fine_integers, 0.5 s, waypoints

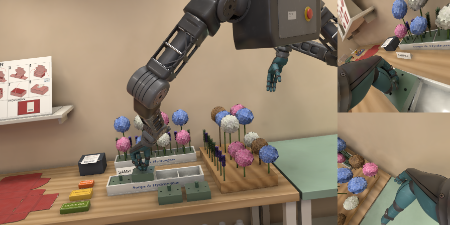R 249 -395 340, -25 49 -84, 77 -43 -48, 96, tips 15 -12 123, 21 106 124, 4 106 125, -13 107 122. L 487 277 93, 5 -2 -100, -97 -23 -4, 4, tips 14 -36 124, 25 -56 126, 6 -53 125, -10 -43 56. Base. Camera -635 1067 617, 74 -64 -21, -67 -74 -11
24943,-39548,34016,-22560,-12082,-82,9600,1494,-1202,12307,2111,10564,12424,394,10633,12532,-1255,10668,12163,48664,27723,9314,-24529,19413,-757,357,1439,-3583,12431,2477,-5582,12568,564,-5300,12478,-1001,-4334,5586,0,0,0

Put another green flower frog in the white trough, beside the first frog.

24977,-39523,34004,-22558,-12082,-86,9600,1492,-1200,12307,2112,10562,12425,393,10631,12533,-1256,10666,12164,49270,27304,9082,-24519,19424,-766,0,1659,-5134,11847,2080,-4288,12069,559,-4890,12300,-999,-4294,5585,-11,-7,-1
